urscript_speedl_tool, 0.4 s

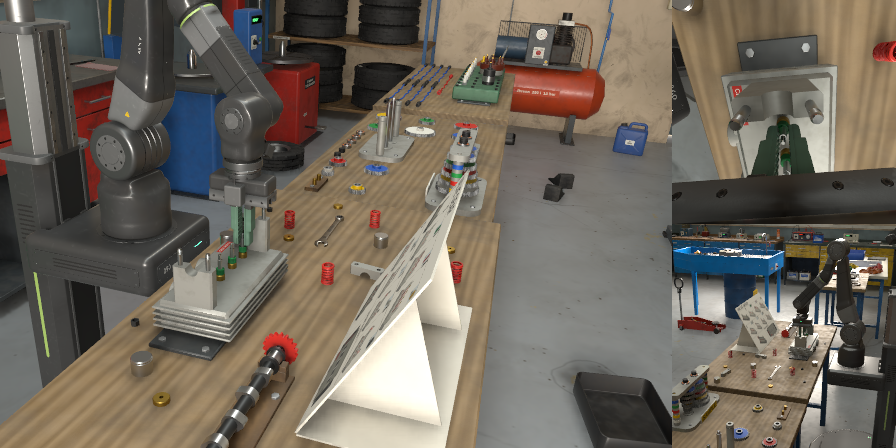R -145 479 1033, 0 100 0, 96 0 -28, 10. Base. Camera 1400, 2 40 92, 100 -5 0

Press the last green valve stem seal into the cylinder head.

speedl(in_tool([0.000, 0.000, 0.032, 0.00, 0.00, 0.00]), a=5)
rq_move(232)
set_base([0.000, 0.000, 0.000])
